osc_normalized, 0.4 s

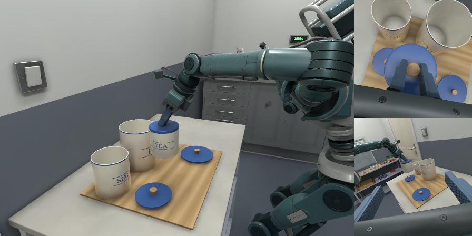R 401 -84 375, 11 99 -7, 99 -12 -6, 110. L 381 559 250, 47 19 -86, 41 -91 2, 22. Base. Camera -101 1012 505, 64 -69 -35, -73 -68 0

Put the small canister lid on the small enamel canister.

[0.000, 0.000, 0.000, 0.000, 0.000, 0.000, -1.00, 0.292, 0.338, 0.166, 0.010, -0.001, 0.102, 1.00, 0.000, 0.000, 0.000]
